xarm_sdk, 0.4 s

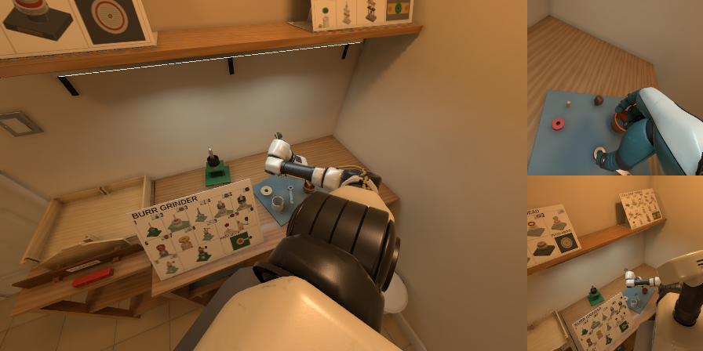R 249 -643 132, 12 -13 -98, -73 -69 0, 48, tips 15 4 124, 15 90 125, 6 43 74, -10 40 66, -22 39 59. Base. Head -55 49. Camera 35 -71 772, 38 -54 -75, -82 -58 0
arm.set_servo_cartesian([249.1, -643.3, 132.1, 180.0, -10.3, -46.8])
arm.set_gripper_position(426)
arm.move_thumb(15.3, 3.7, 124.4)
arm.move_index(15.0, 90.2, 125.5)
arm.move_middle(6.2, 43.5, 74.3)
arm.move_ring(-9.9, 40.2, 65.9)
arm.move_little(-21.7, 38.6, 59.1)
base.move(0.0, 0.0, 0.0)
head.move(-54.7, 48.5)

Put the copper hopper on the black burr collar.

arm.set_servo_cartesian([199.1, -652.8, 117.5, 180.2, -11.7, -64.7])
arm.set_gripper_position(425)
arm.move_thumb(15.3, 3.3, 124.6)
arm.move_middle(6.6, 43.3, 74.5)
arm.move_ring(-9.9, 39.5, 65.4)
arm.move_little(-21.4, 38.9, 58.2)
base.move(-0.1, 0.0, 0.0)
